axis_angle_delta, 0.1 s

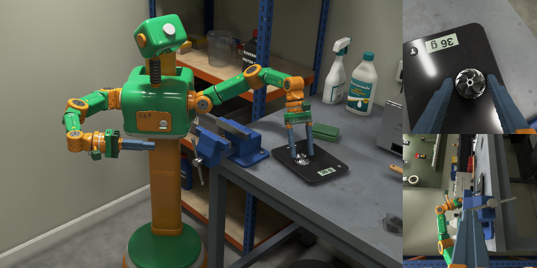R 456 48 1021, -8 99 -7, -1 -7 -100, 0. L 341 529 947, 47 17 -87, 35 -94 1, 52. Camera 1660 280 1765, -86 -6 -50, -7 100 1

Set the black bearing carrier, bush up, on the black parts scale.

right position: 0.0 0.0 0.0; rotation: 0.07 -0.75 0.65 0.1
left position: 0.0 -0.4 3.4; rotation: -0.04 0.04 -1.00 1.5
